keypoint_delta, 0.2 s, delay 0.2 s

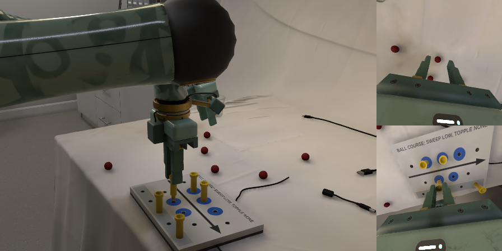R -27 349 696, 1 100 1, 45 0 -89, 17. L 57 366 1090, 23 96 12, 45 0 -89, 42. Base. Camera 1168, 0 34 94, 100 0 0

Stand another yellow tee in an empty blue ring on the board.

R501513500502500495496500506 L500500500 B500500500
